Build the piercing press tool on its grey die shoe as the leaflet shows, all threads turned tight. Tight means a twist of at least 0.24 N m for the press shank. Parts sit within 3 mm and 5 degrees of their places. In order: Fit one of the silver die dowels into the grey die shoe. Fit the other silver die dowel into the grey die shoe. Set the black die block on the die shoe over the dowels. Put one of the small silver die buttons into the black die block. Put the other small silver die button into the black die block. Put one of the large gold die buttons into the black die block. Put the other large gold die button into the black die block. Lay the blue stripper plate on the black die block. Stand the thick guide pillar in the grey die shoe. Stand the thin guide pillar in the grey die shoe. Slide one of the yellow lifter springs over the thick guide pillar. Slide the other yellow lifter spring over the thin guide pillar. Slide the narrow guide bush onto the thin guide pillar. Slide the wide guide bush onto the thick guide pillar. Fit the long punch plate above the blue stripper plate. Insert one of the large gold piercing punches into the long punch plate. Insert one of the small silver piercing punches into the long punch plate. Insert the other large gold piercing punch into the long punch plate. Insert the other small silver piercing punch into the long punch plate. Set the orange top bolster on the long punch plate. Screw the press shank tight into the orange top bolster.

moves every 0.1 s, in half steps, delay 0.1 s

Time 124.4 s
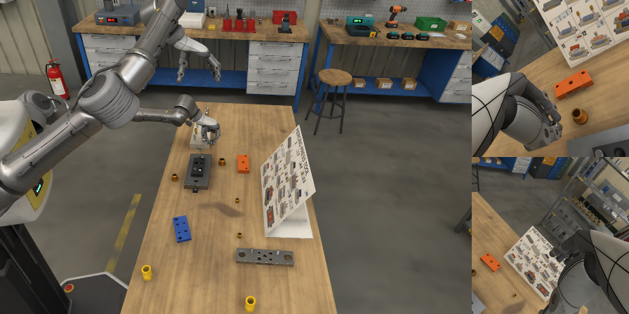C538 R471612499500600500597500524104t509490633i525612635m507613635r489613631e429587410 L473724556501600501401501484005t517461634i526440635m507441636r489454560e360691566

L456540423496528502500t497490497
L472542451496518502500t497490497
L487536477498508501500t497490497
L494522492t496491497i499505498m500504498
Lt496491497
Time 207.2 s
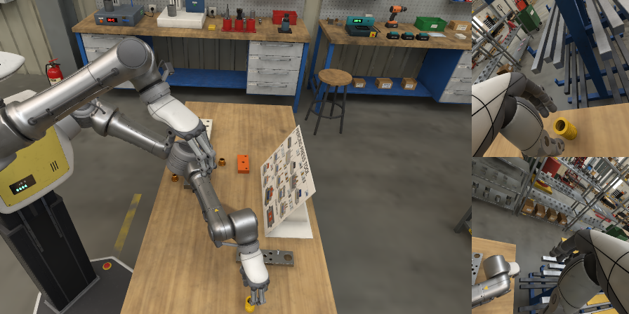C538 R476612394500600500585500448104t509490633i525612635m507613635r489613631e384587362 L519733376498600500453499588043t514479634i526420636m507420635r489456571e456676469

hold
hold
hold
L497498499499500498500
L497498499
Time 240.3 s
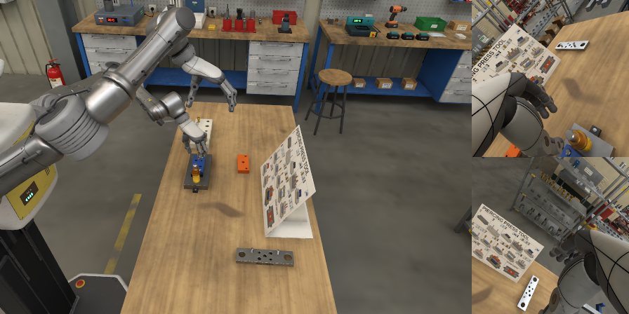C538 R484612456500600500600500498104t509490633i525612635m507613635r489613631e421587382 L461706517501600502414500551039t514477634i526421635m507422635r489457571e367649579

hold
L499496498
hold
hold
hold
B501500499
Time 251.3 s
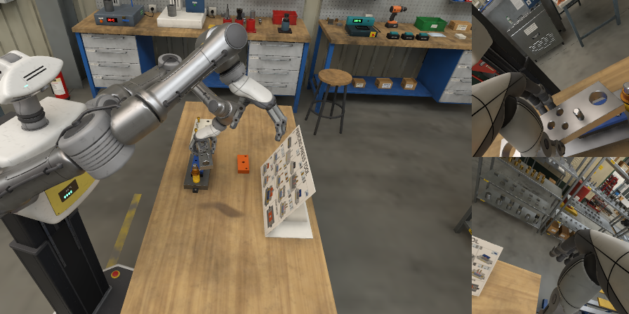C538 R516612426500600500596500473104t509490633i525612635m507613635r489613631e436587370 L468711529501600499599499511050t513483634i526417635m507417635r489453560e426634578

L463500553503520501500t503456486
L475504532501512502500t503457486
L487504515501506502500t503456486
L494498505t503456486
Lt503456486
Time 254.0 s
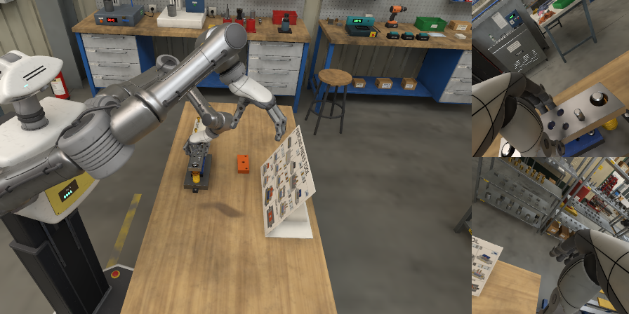C538 R516612426500600500596500473104t509490633i525612635m507613635r489613631e436587369 L462726539496600507600504500049t513483634i526418635m508417635r489453560e426642578

L496502497t502456486
L496494497t502456486
Lt502456486
Lt502456486
Lt502456486
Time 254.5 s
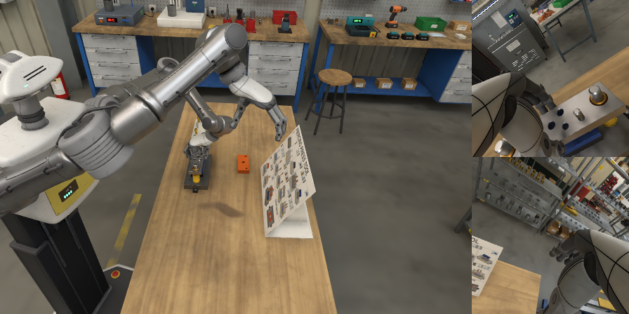C538 R516612426500600500596500473104t509490633i525612635m507613635r489613631e436587370 L462729539496600507600504500049t513483634i526418635m508417635r489453560e427644578

Lt502456486
L496496497t500477495i499511498m499511497
Lt500501500i500501500m500501500
Li500499500m500499500
hold
Lt500499500i500499500m500499500
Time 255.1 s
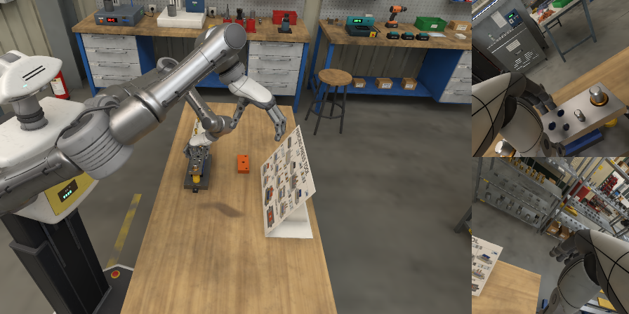C538 R516612426500600500596500473104t509490633i525612635m507613635r489613631e436587370 L462729539496600507600504500054t513486634i526416635m508415635r489453560e427644578

Li500499500m500499500
Lt500503500i500495500m500495500
L497498499t499507499i499492500m500492500r500502505
Li499491500m499491500
Lt500503500i500496500m499495500r500501506
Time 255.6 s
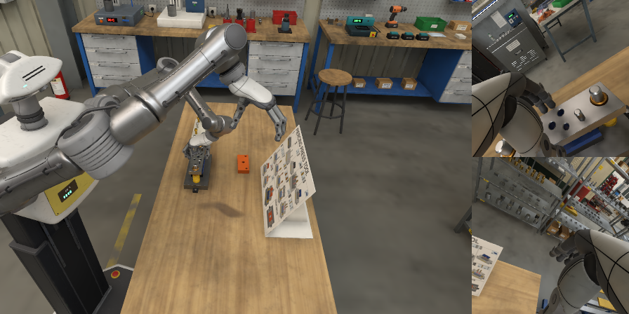C538 R516612426500600500596500473104t509490633i525612635m507613635r489613631e436587370 L462729539496600507600504500068t512492634i526408636m508407635r489455564e427644578

L497490499t500499500m499500500r500501506
L497478499i500501500m500502500
L497460499r500501504
L497438499r500501502
L496436497i500501500
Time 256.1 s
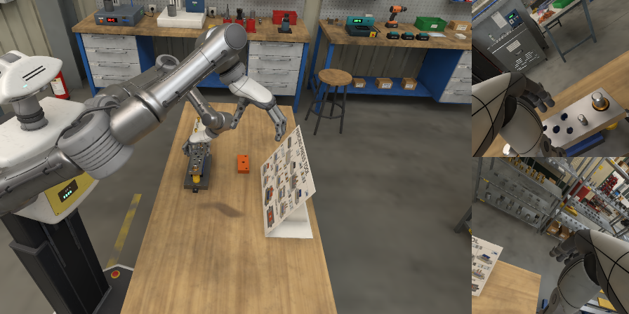C538 R516612426500600500596500473104t509490633i525612635m507613635r489613631e436587370 L462721539496600507600504500067t512491634i526407636m507407635r489456571e426639579

L496450497
L497470499
hold
hold
hold
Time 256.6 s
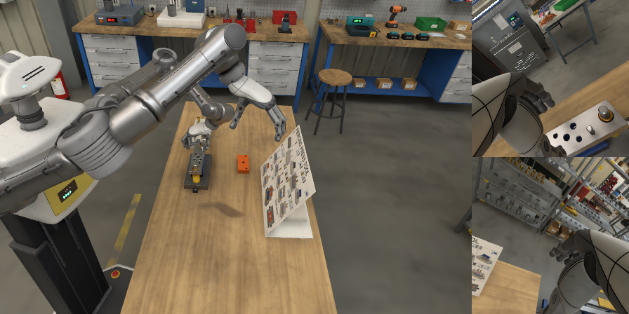C538 R516612426500600500596500473104t509490633i525612635m507613635r489613631e436587370 L462714539496600507600504500067t512491634i526408636m507408635r489457571e425634579

hold
B499501503
B495505513
B488509528
B482514542
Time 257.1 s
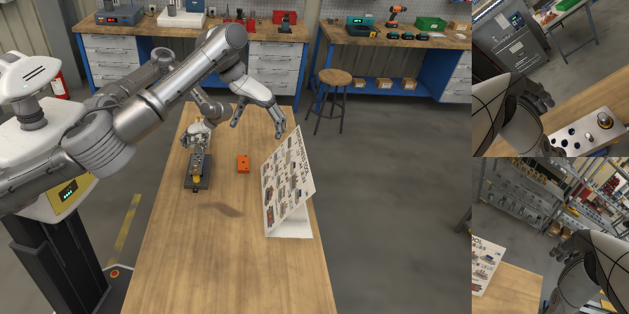C538 R516613434499600501597501477104t509490633i525612635m507613635r489613631e437587376 L457714545495600507600505504067t512491634i526408636m507408635r489457571e417634584

B477518554
B473521563
B470522570
L497496495 B469523574
B469523574
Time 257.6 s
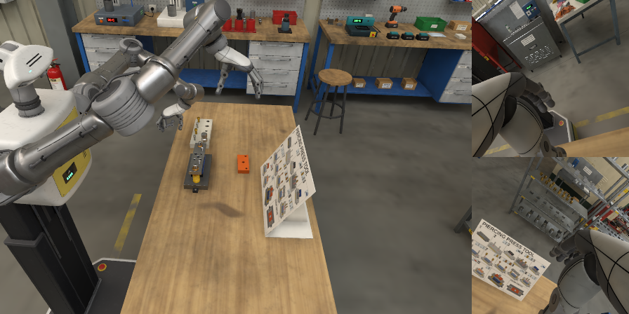C538 R500612489500600500600500500104t509490633i525612635m507613635r489613631e438587412 L416715582494600505596504527067t512491634i526408636m507408635r489457571e370634610

B470522570
B472521564
B477518555
B482514543
B488509528
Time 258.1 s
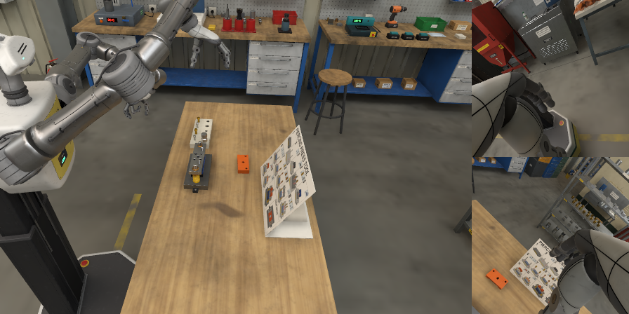C538 R474612534500600499598500522104t509490633i525612635m507613635r489613631e431587445 L372715606494600503588504547067t512491634i526408636m507408635r489457571e322635623

B494505514
hold
hold
hold
hold
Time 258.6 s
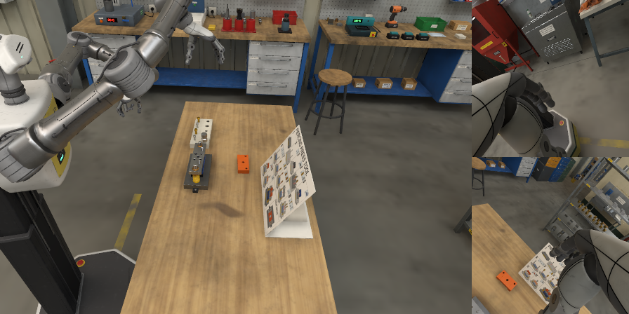C538 R472612537500600500597500524104t509490633i525612635m507613635r489613631e430588448 L369714608493600504587504550067t512491634i526408636m507408635r489457571e316635624

hold
hold
hold
hold
hold
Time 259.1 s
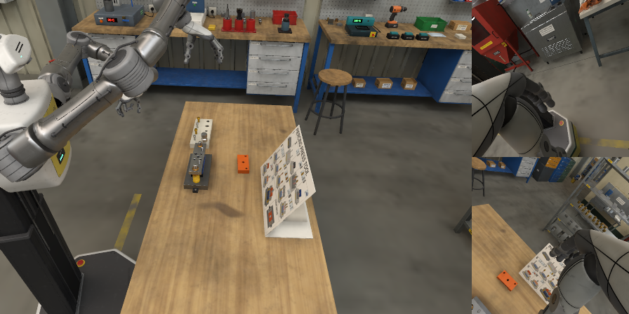C538 R471612537500600500597500524104t509490633i525612635m507613635r489613631e430587449 L368714608493600504587504550067t512491634i526408636m507408635r489457571e316635624

hold
L508500498500494500500t501496501i500502500m500503500
L523502498502488499500t501493501i500506500m500506500
L547508500501480497500t502490500i500509500m500509500
L565512502501472497500t502490500i500511500m500511500
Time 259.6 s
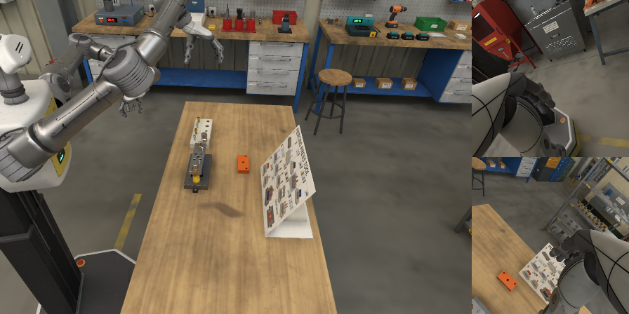C538 R471612537500600500597500524104t509490633i525612635m507613635r489613631e430587449 L373715608493600503582504557054t513484634i526414636m507413636r489457571e319639624

L576514501501466497500t502490500i500511500m500511500
L580514501503464496500t502491500i500507500
L580512501502462495500t500497500i500505500m500505500
L578512500502462495500t501497500i500504500m500504500
L578512500502464495500t500497499i500503499m500503499
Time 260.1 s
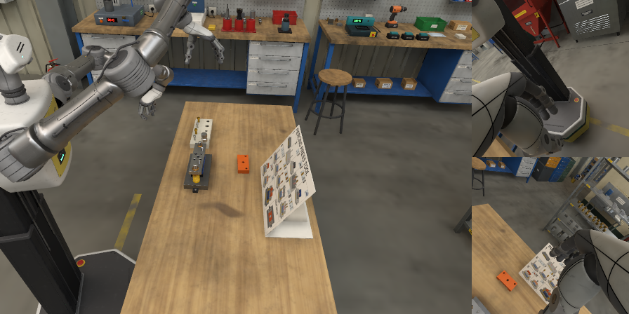C538 R471612537500600500597500524104t509490633i525612635m507613635r489613631e430587448 L395720609494600502559502581032t515474634i526426636m507426636r489457571e332652624

L579514502502464495500t501485496i499508498m500508497r500500497
L580514501502464495500t500499500i500501500m500501500r499500500
L580514501502464495500t500495499i500503500m500503500r500500499
L580514501502464495500t499506502i500496501m500496502r500500502
L579512502502462495500t499504501e553522486
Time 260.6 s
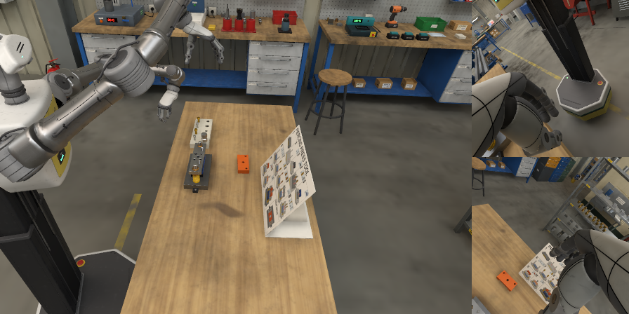C538 R472612537500600500597500524104t509490633i525612635m507613635r489613631e430587448 L417724610496600501530500596020t516467633i525430635m507430635r489457570e345661621

L579512502503462496500r500500501e554518483
L579512502503464496500e555520480
L580514501500464496500e556522477
L579514502500464496500
L577512503502464495500
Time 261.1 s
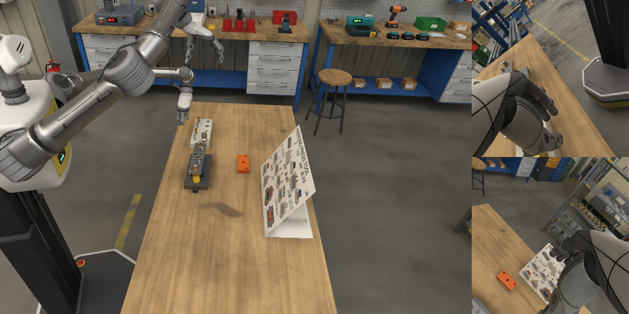C538 R471612537500600500597500524104t509490633i525612635m507613635r489613631e430587449 L438728611498600499496500600028t515471634i525427635m507427636r489457572e359666616

L572510501502466495500
L553508499503474496500
L533504500503484496500
L515500499501492497500
hold
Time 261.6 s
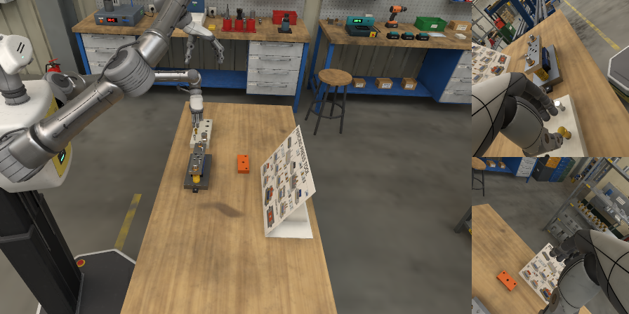C538 R471612537500600500597500524104t509490633i525612635m507613635r489613631e430587449 L451730612499600500476500597028t515471634i525427635m507427636r489457572e367668612

hold
hold
hold
L499506498502500499500
L501516497
L500528496501500497500
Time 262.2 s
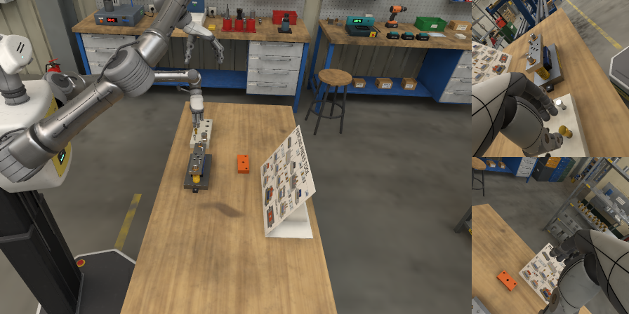C538 R471612537500600500597500524104t509490633i525612635m507613635r489613631e430587449 L451732612500600500476500597028t515471634i525427635m507427636r489457572e367669612

L498534496
L496530497
L496520497
L498510496
hold
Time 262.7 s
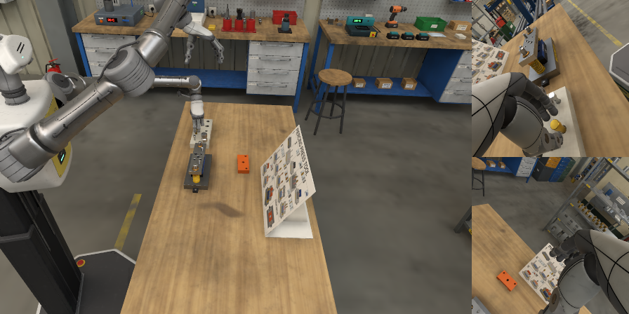C538 R471612537500600500597500524104t509490633i525612635m507613635r489613631e430587449 L452739612501600500476500597028t515471634i525427635m507427636r489457572e368673610

hold
hold
Lt501496500i500503500m500504499
Lt501495500i500505500m500506499
Lt501495500
Lt501496500i500505500m500504500
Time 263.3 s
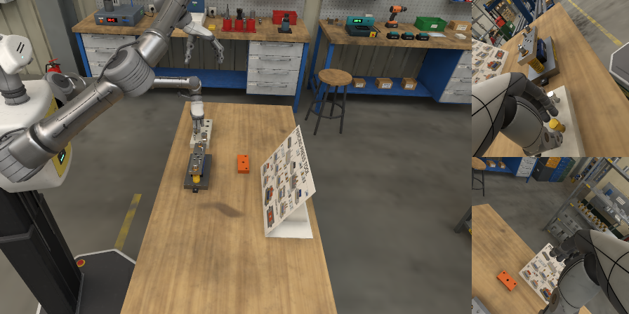C538 R471612537500600500597500524104t509490633i525612635m507613635r489613631e430587449 L452740612501600500476500597020t516467634i525431635m507432635r489457572e368673610

Lt500497500i500505500m500504500
Lt500497500i500505500m500504500
Lt501497500i500505500m500504500
Lt500501500i500500499m500504501
Li500500499m500504500
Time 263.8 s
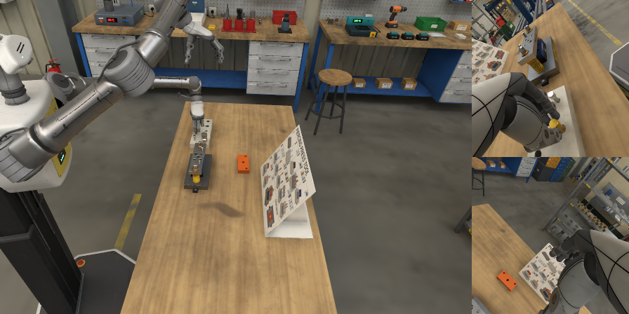C538 R471612537500600500597500524104t509490633i525612635m507613635r489613631e430587449 L452740612501600500476500597011t516464634i526436636m507437635r489457572e368673610

Lm500505500
Lt501494499i500503500m500501499r500500499
Lt501491498i500504500m500501499r500500497
L496488497t501493498m500499499r500500497
L496472497t500494498i499505498m500501499r500500497
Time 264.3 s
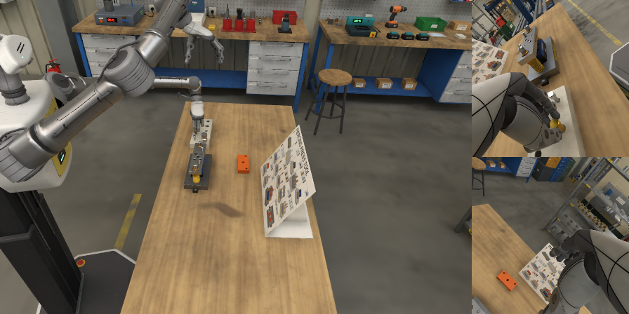C538 R471612537500600500597500524104t509490633i525612635m507613635r489613631e430587449 L452740612501600500476500597009t516463634i526436636m507440635r489457570e367673610

L498444496t500494499i498506498r500500497
L499414494t500493498m499502499r500500497e502458513
L500396487500496500500t501493498r500500497
L501392470500490500500t501492498i499507498m500502499r500499497
L504404449498480501500t501491498i499508498r500499497
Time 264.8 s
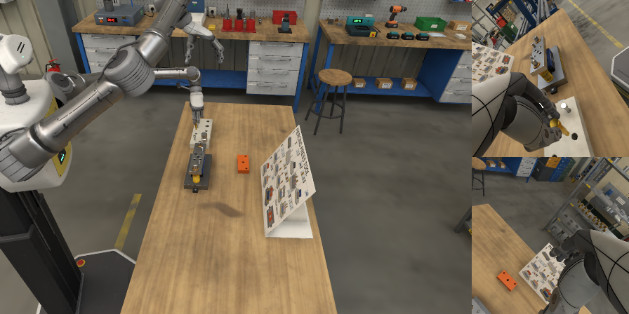C538 R471612537500600500597500524104t509490633i525612635m507613635r489613631e430587448 L452721610501600501474499597008t516463634i526436636m506441634r489456565e363663615

L511422426498472501500t501490497i499509497m500502499r500499497
L514446409500466500500t501489497r500499498
L517466401500464500500t501490497r500499498e487490506
L517482396497462499500t500490497r500499499e495496503
L515490397497462499500t500490497m500501500r500499499
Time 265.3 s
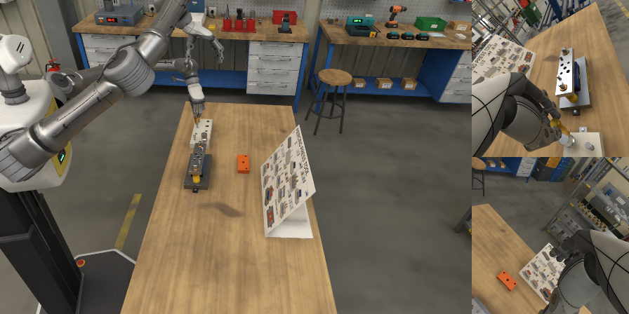C538 R471612537500600500597500524104t509490633i525612635m507613635r489613631e430587449 L456705589500600502448498585007t516462634i527436636m506441634r489455561e358658618

L515492397499462498500t500490497
L516492395499460498500t500490497
L516492395499460498500t500490497
L516494395499462498500t500490497
L516496395499462498500t500490497i497509497
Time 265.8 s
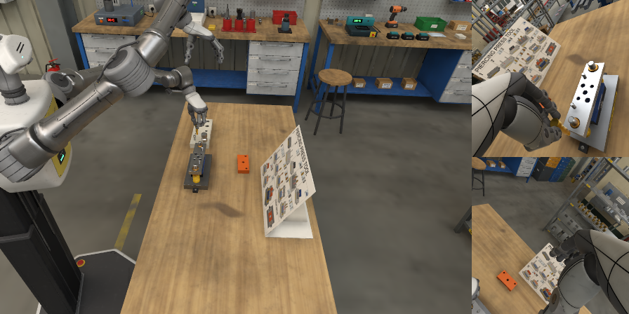C538 R471612537500600500597500524104t509490633i525612635m507613635r489613631e430587449 L460703562499600501421499561007t516462634i527436636m506441634r489454560e364661615

L517500396499462498500t500490497
L516510399501462497500t500490497
L516528404501464497500t500490497
L511538426499472498500t500490497
L504540458500486500500t500490497m500500501
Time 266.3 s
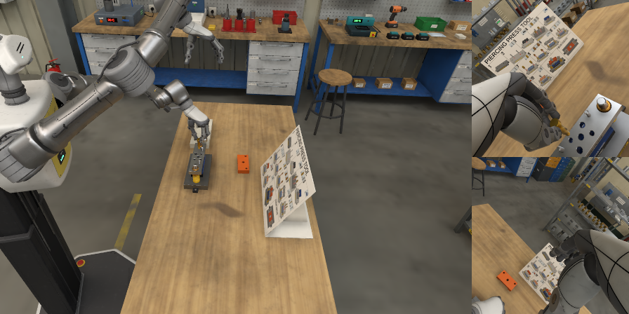C538 R471612537500600500597500524104t509490633i525612635m507613635r489613631e430587449 L465707537500600500405500532007t516462634i525436636m506441634r489454560e378674604

L498530483t500490497
L497514495t500490497i499510496
Lt500490497
Lt500490497m500501499
Lt499492497i498509497m500500499
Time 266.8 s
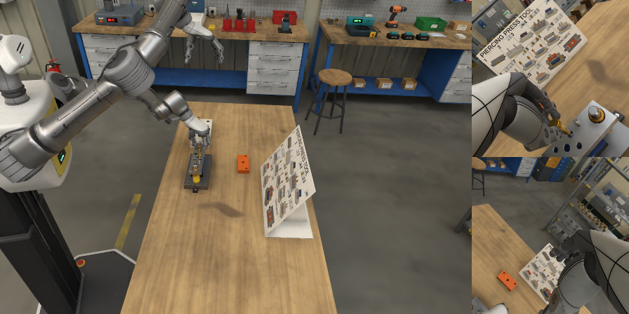C538 R471612538500600500597500524104t509490633i525612635m507613635r489613631e430587449 L465712534500600501404500528007t516462634i526436635m506441635r489454560e378677602

Lt499493498i498507498m500499500
L499498498500498500500t499493498
Lt499493498
L497500499t499493498
Lt499493498
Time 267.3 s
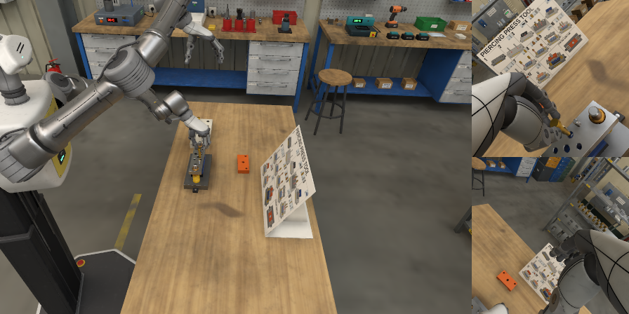C538 R471612537500600500597500524104t509490633i525612635m507613635r489613631e430587449 L465712534500600500404499527008t516463634i526436636m506440635r489454560e378677602

L498498496t499493498
Lt499493498
Lt499493498
L498502501496500497500t499493498
L499508503494500496500t499493498
L498518501t499493498
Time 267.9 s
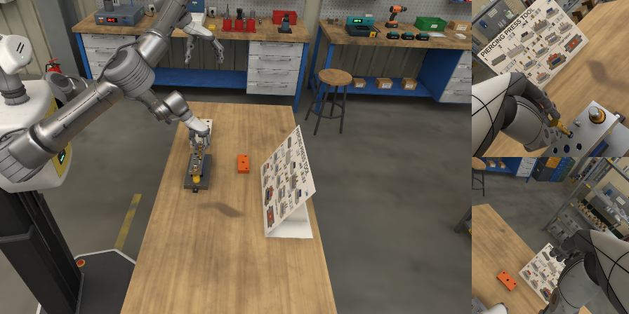C538 R471612537500600500597500524104t509490633i525612635m507613635r489613631e430587449 L465714534501600498404501527008t516463634i526436636m506440635r489454560e377678603

L499526498t499493498
L498536496499500498500t499493498
L498542496t499493498
L497538499t499493498
L496530497t499493498
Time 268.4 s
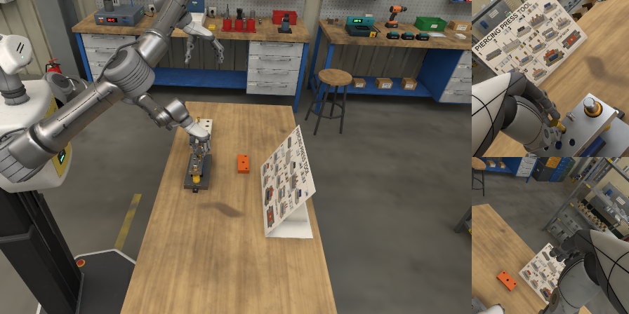C538 R471612537500600500597500524104t509490633i525612635m507613635r489613631e430587449 L465723534501600497404502527008t516463634i526436636m506440635r489454560e374684601

L498514496t499493498
L498504496t499493498
Lt499493498
Lt498493498
Lt499495499i499505499
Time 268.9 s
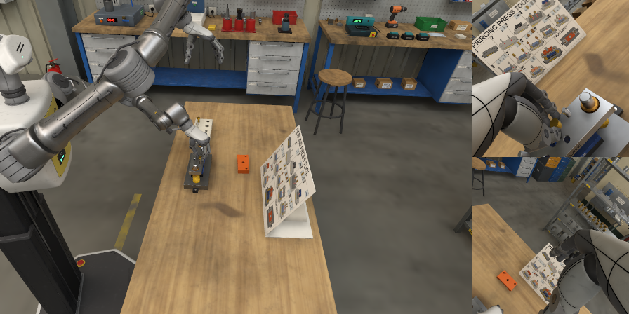C538 R471612537500600500597500524104t509490633i525612635m507613635r489613631e430587449 L465726534502600497404502527008t516463634i526436636m506440635r489454560e374686601

Lt500498500i500502500
Lt500500499i500499500
Lt500501500m500499500
Lm500498500
Lt500501500i500499500m500498500
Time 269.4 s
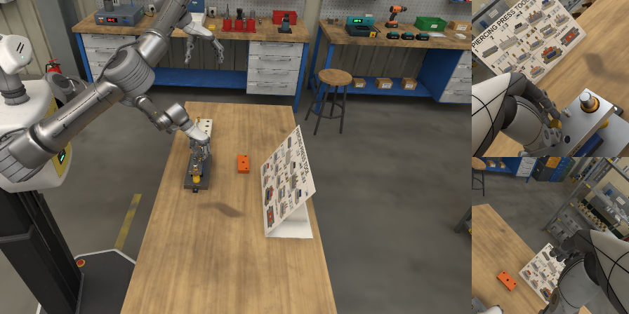C538 R471612537500600500597500524104t509490633i525612635m507613635r489613631e430587449 L465726534502600497404502527012t516465634i526435636m506439635r489454560e374686601

Lt500503500i500497500m500497500
Lt499506500i500494500m500491500r500501503
Lt499506500i500493500m500490500r500502506
Lr500503507
L499496498r500501506
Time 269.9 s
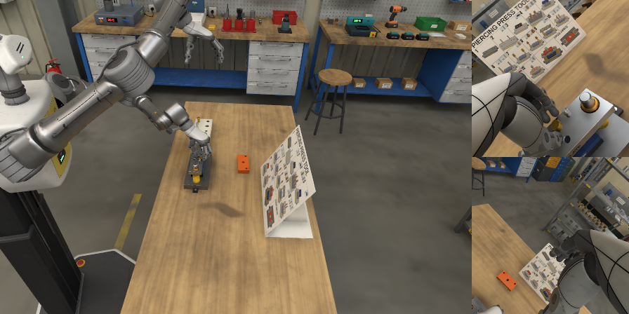C538 R471612537500600500597500524104t509490633i525612635m507613635r489613631e430587449 L465726534502600497404502527026t515471634i526428636m506429635r489456565e374686601

L497482499r500500505
L497466504500502500500r500500503
L492450529500512500500r500500502
L485444556502522499500
L478460584503530501500
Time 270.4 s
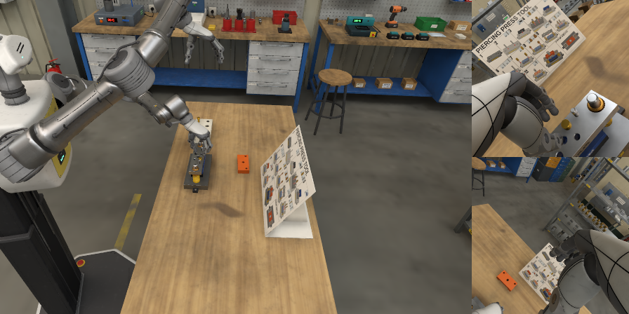C538 R472612537500600500597500524104t509490633i525612635m507613635r489613631e430587449 L464718538502600497406503533028t515472634i526427636m506428635r489456571e373681604

L475484599503536501500
L474500603500538500500
L474508603500538500500
L474512603503538501500
L474514603503538501500
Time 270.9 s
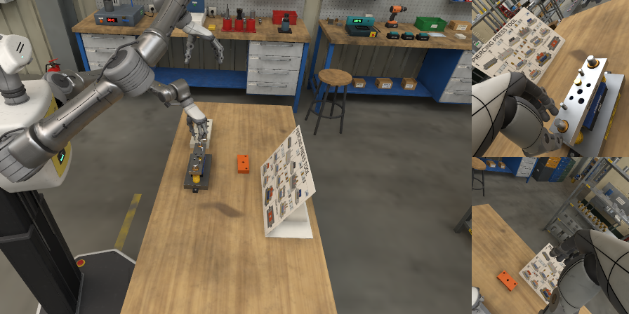C538 R471612537500600500597500524104t509490633i525612635m507613635r489613631e430587449 L458717568501600499424502565028t515472634i526427636m506428635r489456571e357662618

L475516601503538501500
L475522601503536501500
L476536594501534502500
L479548581501530502500
L487548551502520504500
